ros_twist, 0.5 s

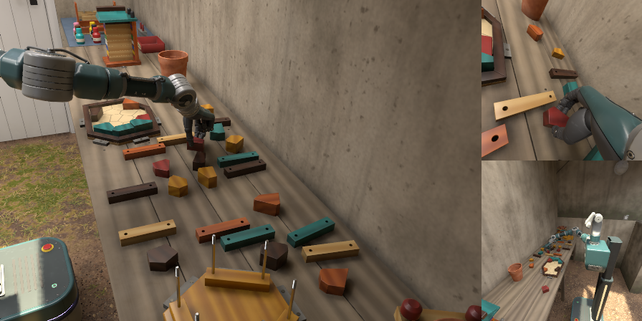R 620 -331 33, 0 0 -100, 80 60 0, 28, tips 15 23 125, 23 67 126, 7 66 125, -10 40 62, -21 39 56. Base. Camera 204 -1328 625, 43 73 -52, 88 -48 5

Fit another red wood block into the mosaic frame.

twist: {linear: {x: -0.001, y: 0.001, z: 0.021}, angular: {x: -0.01, y: 0.00, z: -0.01}}
gripper: {position: 0.014}
thumb: {thumb_x: 0.001, thumb_y: 0.001, thumb_z: -0.002}
index: {index_x: 0.000, index_y: 0.000, index_z: 0.000}
middle: {middle_x: 0.000, middle_y: 0.000, middle_z: 0.000}
ring: {ring_x: 0.000, ring_y: 0.001, ring_z: -0.006}
little: {little_x: 0.000, little_y: 0.003, little_z: -0.008}
cmd_vel: {linear: {x: 0.000, y: 0.000}, angular: {z: 0.000}}
